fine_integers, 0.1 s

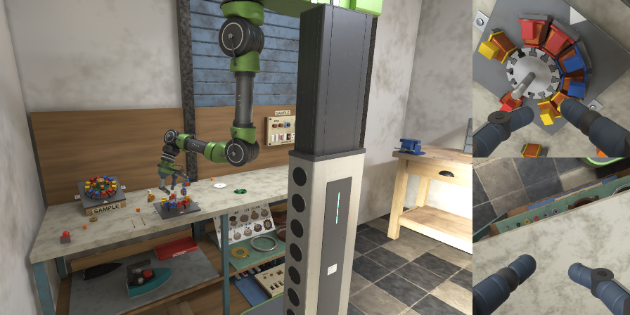R 267 -479 298, 0 0 -100, 24 97 1, 66, tips 0 -21 146, 12 104 128, -12 21 147. L 397 411 108, 21 -12 -97, -49 85 -21, 61, tips 0 16 144, 12 -104 128, -12 -21 146. Base. Camera -701 688 519, 85 -48 -23, -49 -87 -1
26693,-47892,29755,3852,31146,81,6643,0,-2122,14564,1152,10368,12813,-1151,2095,14698,39699,41142,10808,-7839,28543,-2637,6134,0,1607,14370,1151,-10365,12798,-1152,-2108,14619,0,0,0

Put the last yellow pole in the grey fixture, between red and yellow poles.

26735,-47850,29758,3852,31151,82,6579,0,-2137,14581,1152,10403,12837,-1151,2087,14703,45548,42896,14554,-7852,29577,-1346,6521,0,1953,14549,1152,-10291,12862,-1152,-2144,14629,-2,16,7
